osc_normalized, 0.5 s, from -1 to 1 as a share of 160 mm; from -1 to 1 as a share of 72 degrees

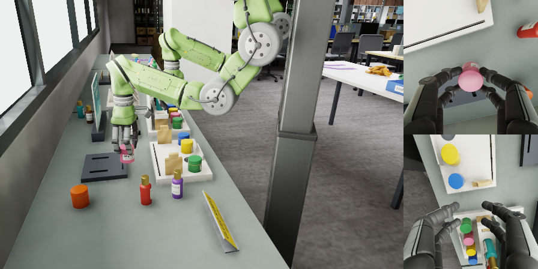R 354 -109 169, 0 0 -100, 94 35 0, 40, tips 18 -28 146, 18 28 146, -18 28 146, -18 -28 146. L 412 182 106, 1 1 -100, -18 98 1, 30, tips 19 23 146, 18 -23 146, -18 -21 146, -18 21 146. Base. Camera -35 974 536, 22 -89 -39, -97 -25 3

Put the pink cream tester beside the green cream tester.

[0.000, 0.000, 0.000, 0.000, 0.000, 0.000, 0.36, 0.000, 0.000, 0.000, 0.000, 0.000, 0.000, 0.000, 0.000, 0.000, 0.000, 0.000, 0.000, -0.600, -0.432, -0.046, 0.000, -0.003, 0.611, 0.77, 0.000, 0.000, 0.000, 0.000, 0.000, 0.000, 0.000, 0.000, 0.000, 0.000, 0.000, 0.000, 0.000, 0.000, 0.000]
